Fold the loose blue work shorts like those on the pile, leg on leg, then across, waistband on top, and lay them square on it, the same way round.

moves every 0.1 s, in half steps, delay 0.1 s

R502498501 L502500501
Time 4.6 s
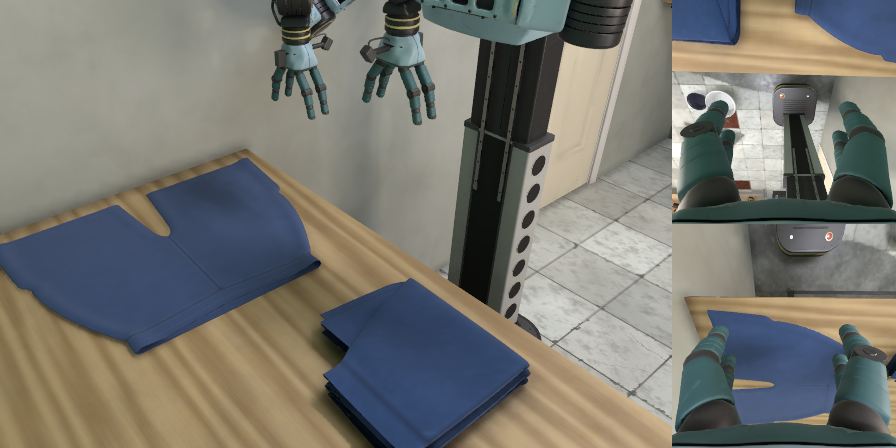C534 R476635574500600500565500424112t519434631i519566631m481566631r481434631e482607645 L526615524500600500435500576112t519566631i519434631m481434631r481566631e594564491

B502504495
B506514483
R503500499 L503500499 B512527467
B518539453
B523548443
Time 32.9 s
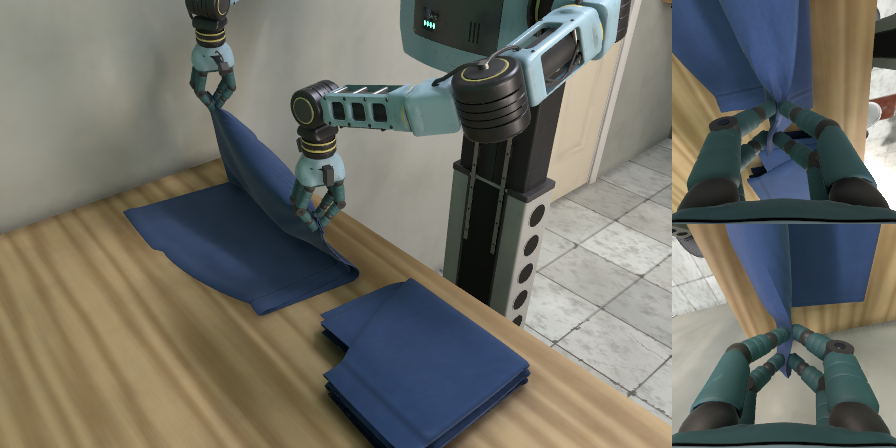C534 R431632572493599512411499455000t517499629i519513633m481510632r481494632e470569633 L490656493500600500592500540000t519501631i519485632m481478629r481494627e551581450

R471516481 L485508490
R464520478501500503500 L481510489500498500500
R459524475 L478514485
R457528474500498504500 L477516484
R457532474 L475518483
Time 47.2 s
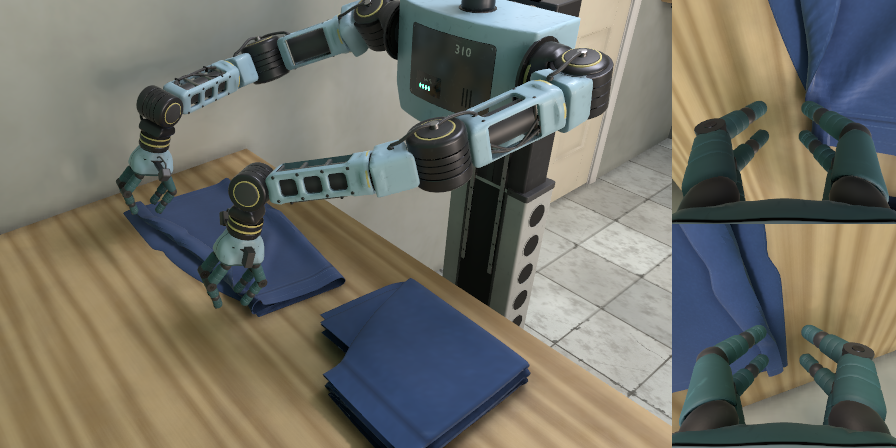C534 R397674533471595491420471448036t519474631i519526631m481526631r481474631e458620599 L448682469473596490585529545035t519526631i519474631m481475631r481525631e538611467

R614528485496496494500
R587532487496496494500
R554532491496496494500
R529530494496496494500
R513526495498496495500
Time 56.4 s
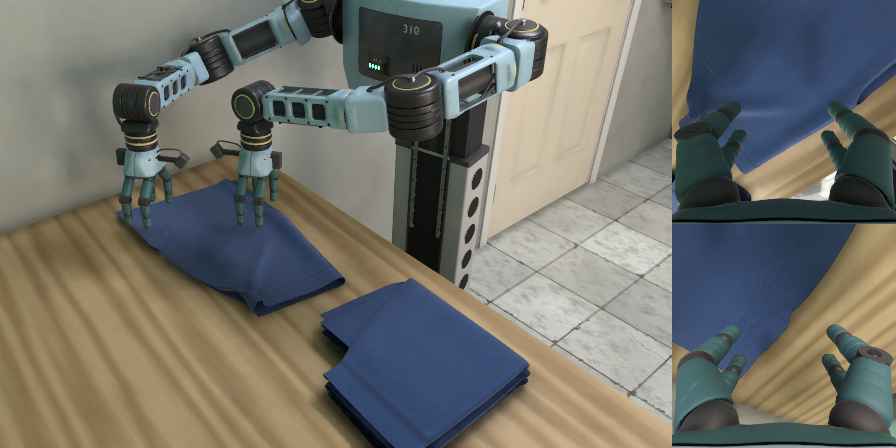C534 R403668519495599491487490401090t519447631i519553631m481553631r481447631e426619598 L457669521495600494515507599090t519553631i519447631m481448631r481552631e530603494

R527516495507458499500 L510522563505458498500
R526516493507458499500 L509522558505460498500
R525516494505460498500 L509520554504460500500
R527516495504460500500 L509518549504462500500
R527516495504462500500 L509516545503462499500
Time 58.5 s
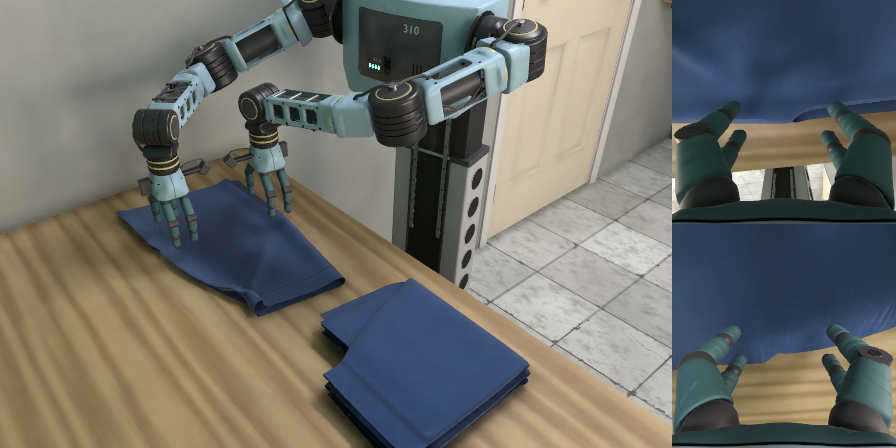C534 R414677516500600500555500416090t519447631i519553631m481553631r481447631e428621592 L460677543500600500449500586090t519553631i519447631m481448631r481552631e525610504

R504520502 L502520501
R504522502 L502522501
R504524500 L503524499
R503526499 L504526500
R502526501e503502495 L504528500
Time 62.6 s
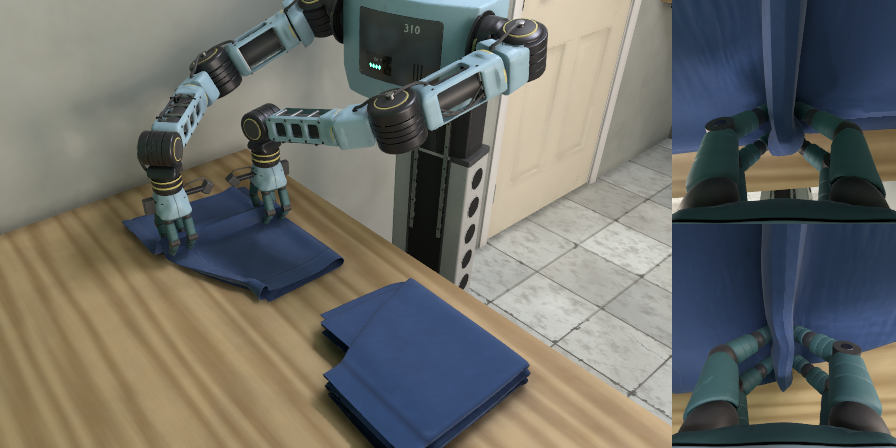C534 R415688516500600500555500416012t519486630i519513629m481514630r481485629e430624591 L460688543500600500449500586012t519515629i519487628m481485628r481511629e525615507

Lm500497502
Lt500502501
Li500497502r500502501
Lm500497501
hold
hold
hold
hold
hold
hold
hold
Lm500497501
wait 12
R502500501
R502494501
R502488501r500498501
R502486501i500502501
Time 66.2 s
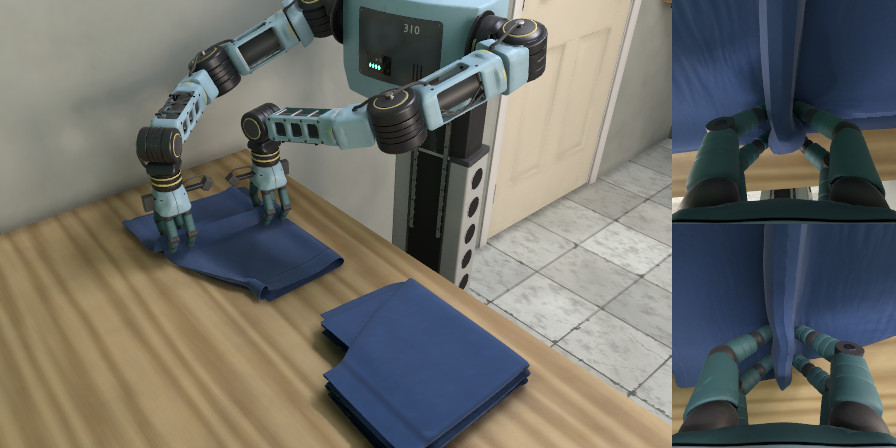C534 R414686516500600500555500416017t519484631i519517631m481516630r481483630e429624591 L460688544500600500449500586014t519515630i519486630m481483630r481514630e525615507

Ri500515501m500515501
Ri500515500m500515500
Ri500511500m500513500
hold
hold
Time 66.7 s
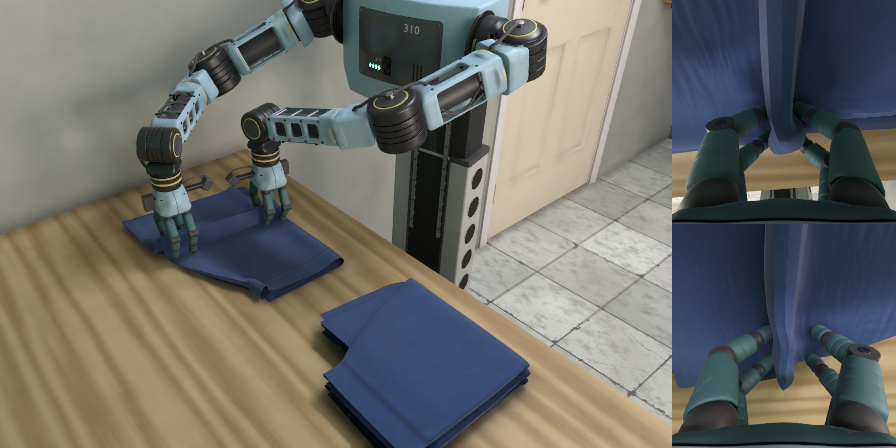C534 R414686516500600500555500416036t519484631i519536632m481535631r481483630e429624591 L460688544500600500449500586014t519515630i519486630m481483630r481514630e525615507

hold
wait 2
R503502499
R503506499
R502510501
R502512501
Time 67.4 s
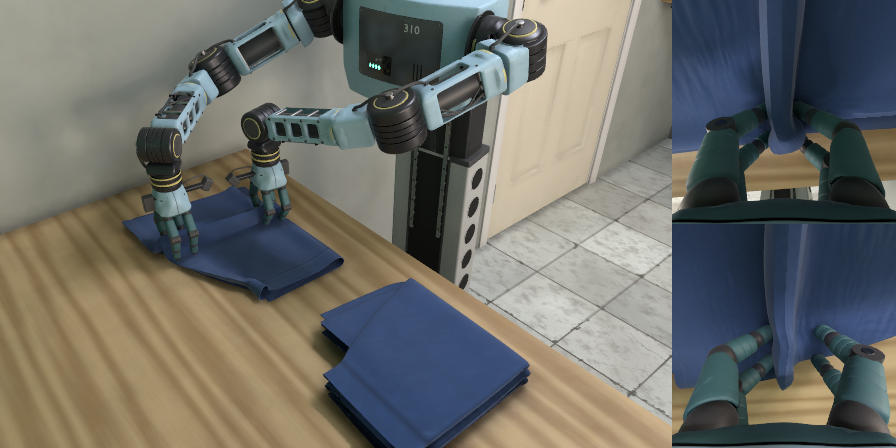C534 R414687516500600500555500416039t519484631i519539632m481540631r481483630e429624591 L460688544500600500449500586014t519515630i519486630m481483630r481514630e525615507

R504512502
R504512502
hold
hold
hold
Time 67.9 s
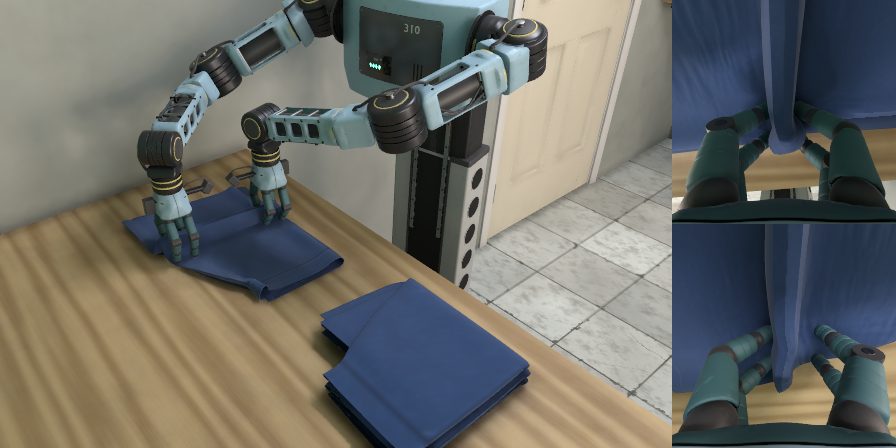C534 R414688516500600499555499416039t519485630i519540631m481540631r481483630e430624591 L460688544500600500449500586014t519516630i519486630m481483630r481514630e525615507

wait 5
Ri500499500m500498500
Ri500484500m500485500
Ri500487501m500487501
Ri500488501m500488501
R502508501i500488501m500488501
Ri500487500m500488500
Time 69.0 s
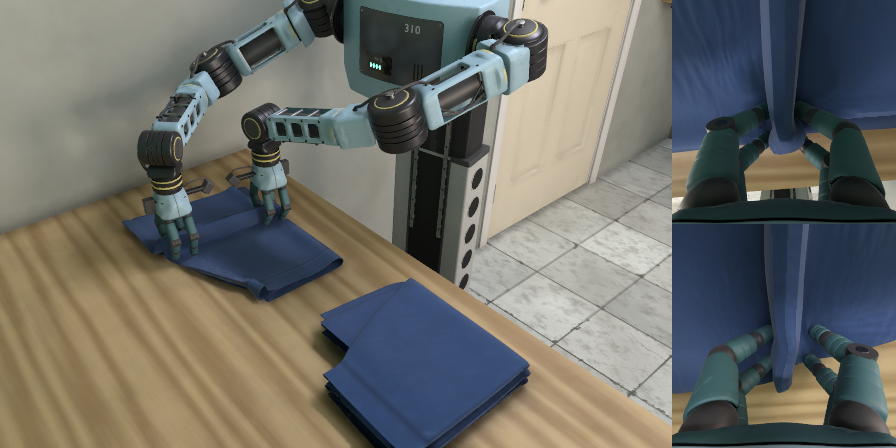C534 R415688516500600499555499416033t519484630i519533632m481529632r481483630e430624591 L460688543500600500449500586014t519516630i519486630m481483630r481514630e525615507

Ri500486499m500487499 Lt500501501
Ri500486499m500488498
Ri500486498
Ri500486499 Lm500498501
Ri500487498
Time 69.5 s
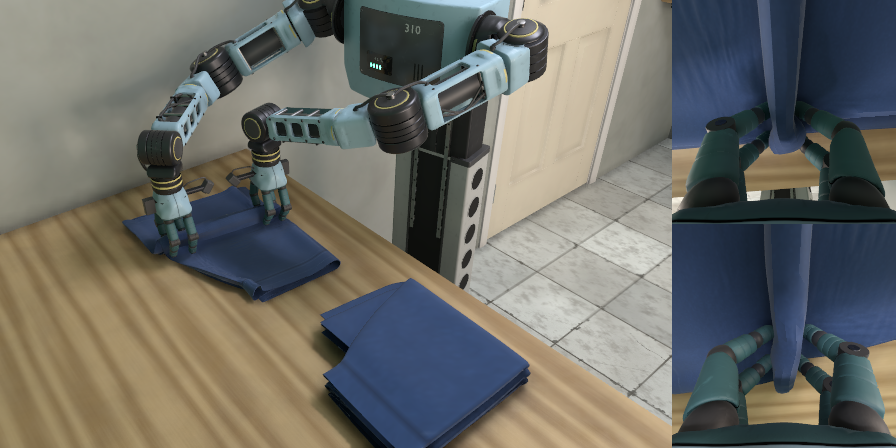C534 R415688516501600499555499416025t519484631i519525633m481515632r481482631e430624591 L460688543500600500449500586014t519516630i519486630m481482630r481514630e525615507

hold
hold
Ri500492499
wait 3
R500508504t500504501i500497499m500495500r500503501
R500506504r500504501 L503504499t500494498i500509497m500509497r500489496
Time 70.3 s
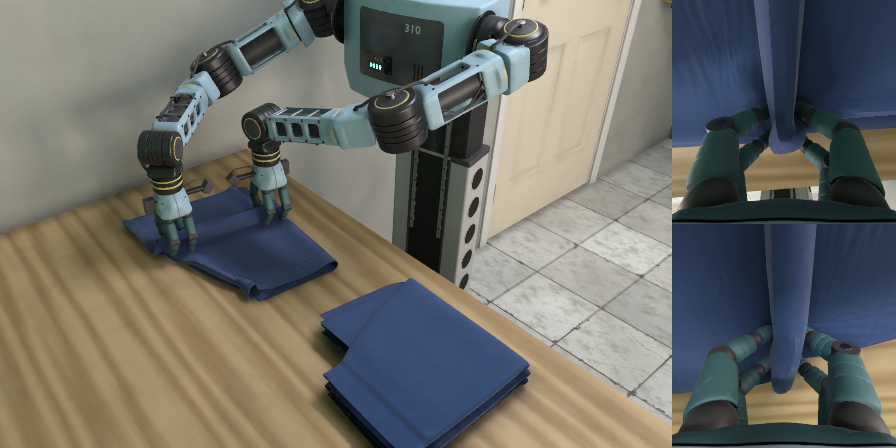C534 R415688516501600499555499416017t519484631i519517632m481513631r481482631e430624591 L460688543500600500449500586014t519516630i519485630m481482630r481514630e525615507

Rt500505500m500494500 Lt500483493i500524488m500525489r500474487
R501506503t500506500m500493500r500506500 Lt500473485i500537474m500538475r500462473
Rt500507500m500495499r500506500 L503502499t500472483i500538471m500537473r500465471
Rt500507499m500497498r500507499 Lm500537473
Rt500503499m500495498r500503499
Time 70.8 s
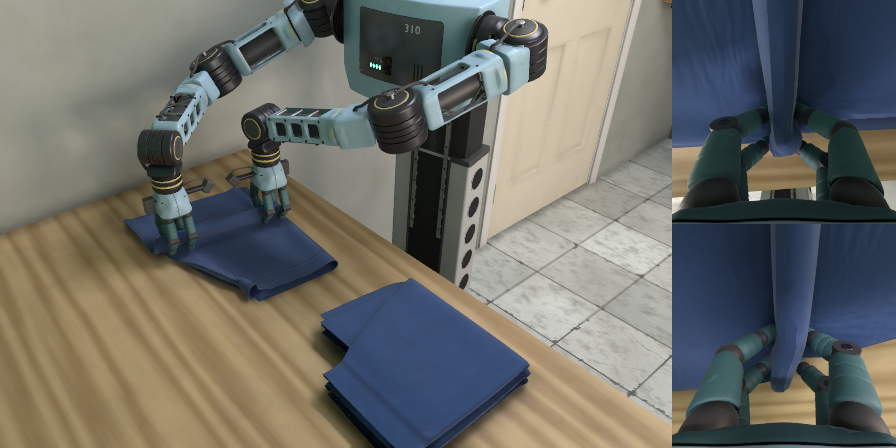C534 R415688516500600499555499416013t519489632i519517632m481511633r481485632e430624591 L460688543500600500449500586004t519511628i519491628m481488628r481506628e525615507

Rt500514493i500478491m500476488r500521490
Rt500525485i500462477m500460474r500536477
Rt500531478i500454464m500454460r500544464
Ri500457465
Ri500457466
Rt500529480
hold
L503502499
R502500501 L503496499
R502492501 L503490499
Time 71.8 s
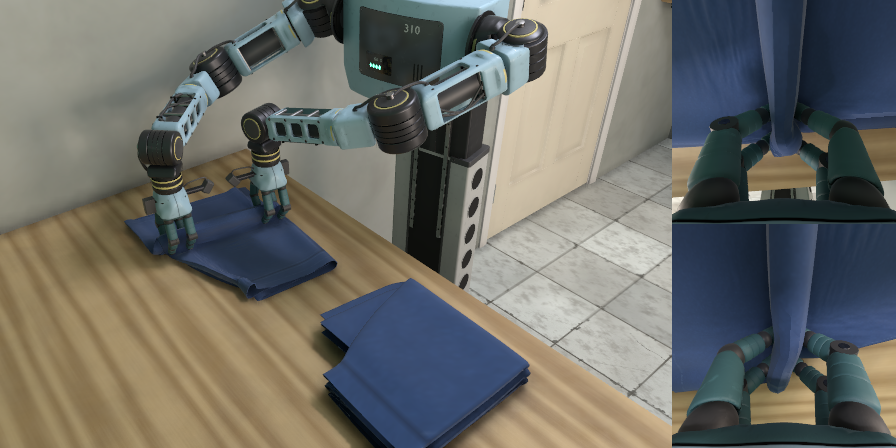C534 R415688516500600499555499416004t519493630i519513631m481508631r481488631e430624591 L460688543500600500449500586004t519511628i519491628m481489628r481506628e525615507

R502484501 L503482499
R502476501r500543465 L503474499
R502470501 L502468501
R504466502 L504466502
R504462502m500456461 L504464502
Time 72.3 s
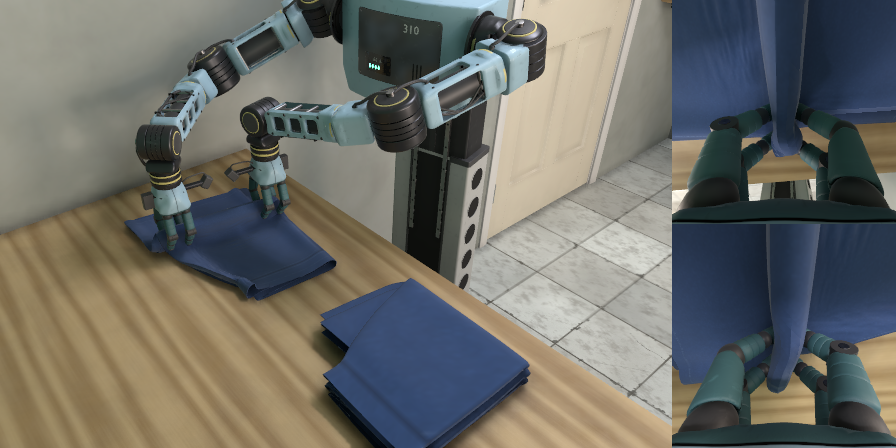C534 R414684516500600500555500416004t519493630i519513631m481508631r481488631e429623591 L460684543500600500449500586004t519511628i519491628m481489628r481506628e525614506

R502460501 L504462502
R502460501 L504460502
R502460501 L503462499
R502462501 L503462499
R504462502 L504464502
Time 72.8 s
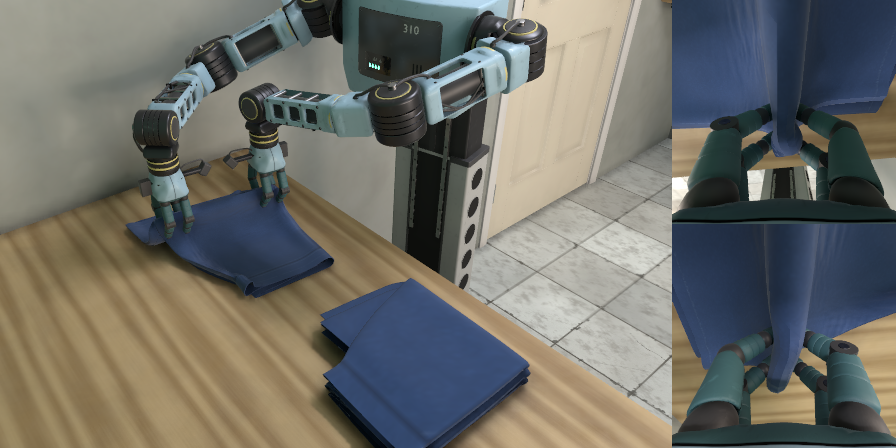C534 R414677516500600499555499416004t519493630i519513631m481508631r481488631e428621592 L460677543500600500449500586004t519511628i519491628m481489628r481506628e525610504

R504464502 L504466500
R504466500 L504468500
R502470501 L502470501
R503474499 L502476501
L502484501
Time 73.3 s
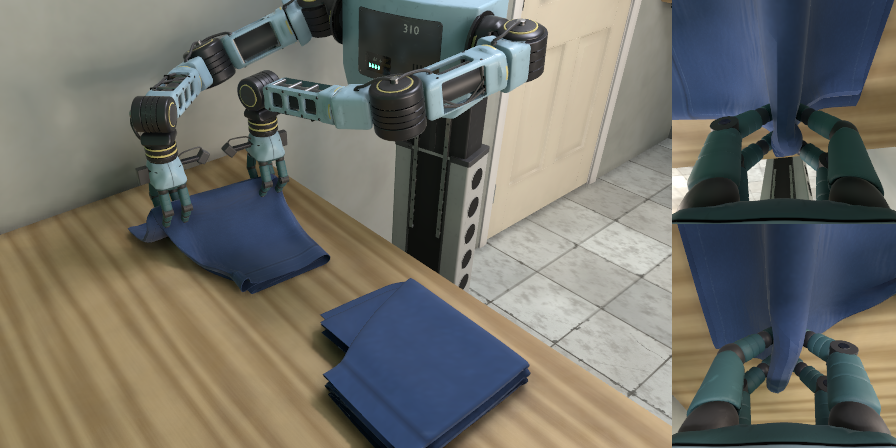C534 R415670516500600499555499416004t519493630i519513631m481508631r481488631e427619592 L460670543500600500449500586004t519511628i519491628m481489628r481506628e525607503

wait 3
L504498500
hold
hold
R504490502 L504490502
R504482502 L504482502
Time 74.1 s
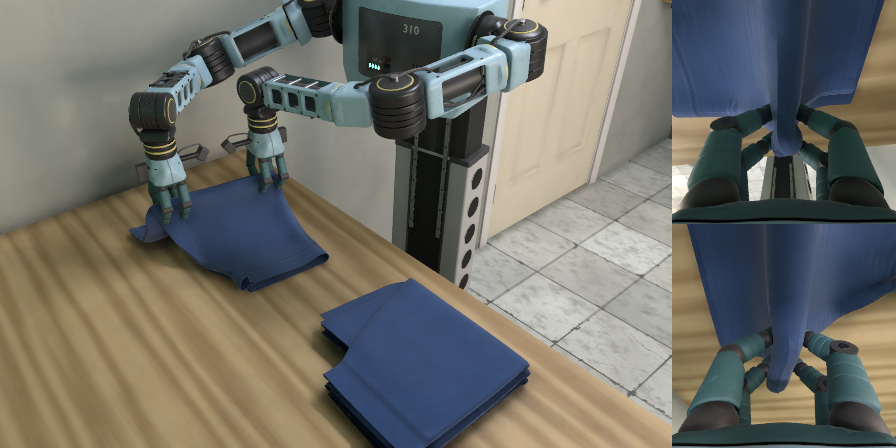C534 R415669516500600500555500416004t519493630i519513631m481508631r481488631e427618592 L460669543500600500449500586004t519511628i519491628m481489628r481506628e524606503

R502474501 L504474502
R502470501 L504472500
R502468501 L504470500
R504464502 L503468499
R504462500 L502464501
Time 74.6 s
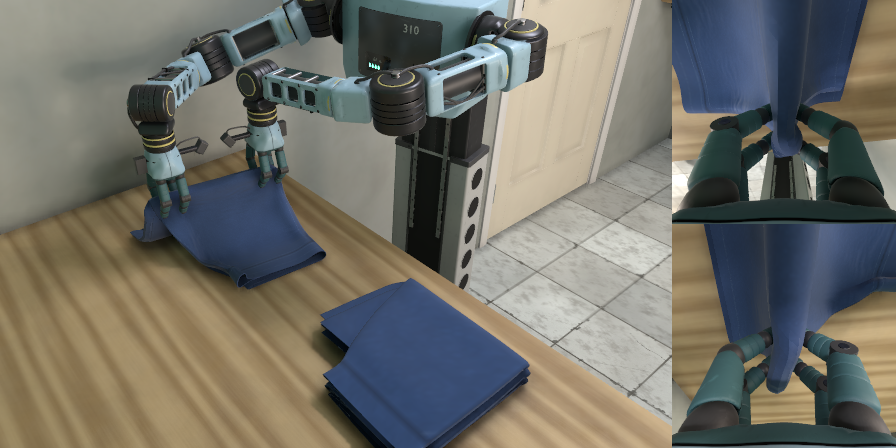C534 R414665516500600500555500416004t519493630i519513631m481508631r481488631e426617592 L460665543500600500449500586004t519511628i519491628m481489628r481506628e524604502

R504462502 L504462502
R504462502 L504462502
R502460501 L504460500
R503458499 L502458501
R503456499 L504458502
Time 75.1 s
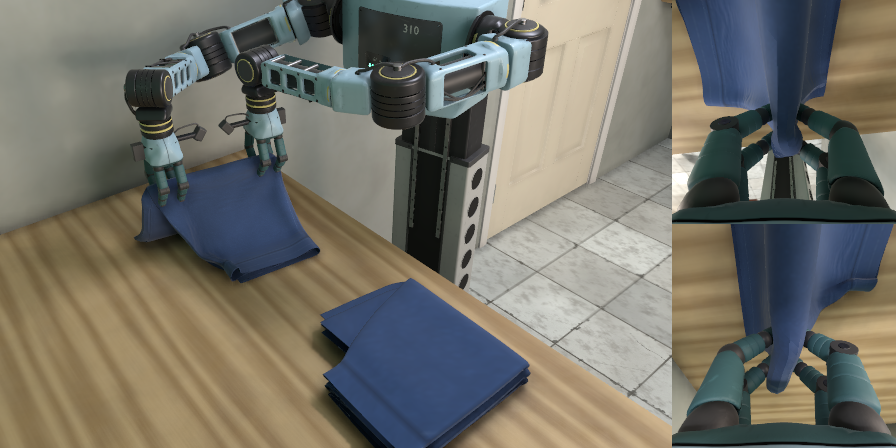C534 R414658516500600499555500416004t519493630i519513631m481508631r481488631e426615591 L460658543500600500449500586004t519511628i519491628m481489628r481506628e524601502

R504456500 L504456500
R504454502 L504456502
R504452502e497478492 L504454500e498488499
R504452502502502501500e496472489 L504454500
R503450499 L504452495500502500500
